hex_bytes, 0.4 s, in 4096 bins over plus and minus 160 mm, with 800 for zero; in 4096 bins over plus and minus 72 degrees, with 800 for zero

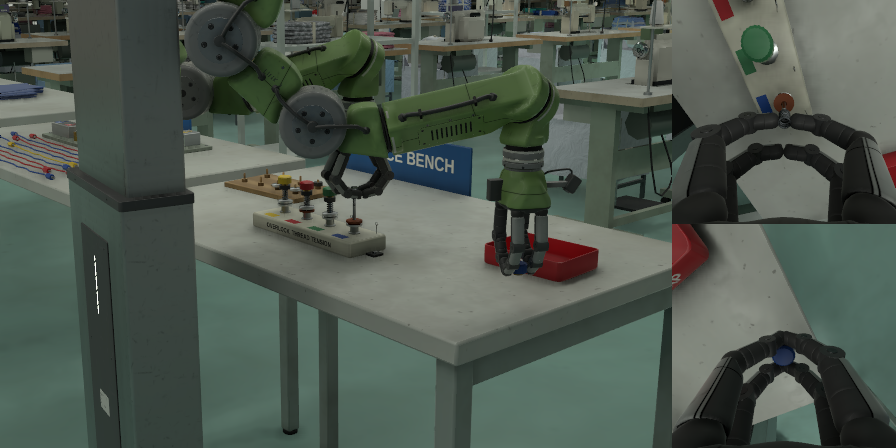R 272 427 1380, 0 100 0, 22 0 -98, 0, tips 19 -3 146, 18 3 147, -18 3 146, -18 -3 147. L 38 394 1684, 0 100 0, 94 0 34, 9, tips 18 12 130, 18 -12 130, -18 -8 128, -18 8 128. Base. Camera 1313, 0 25 97, 100 0 0

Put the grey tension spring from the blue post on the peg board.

7FD8027FF800800800FFF800800800800800800800800800800800800AC598D6C4805805790FFF800800800800800800800800800800800800800800800
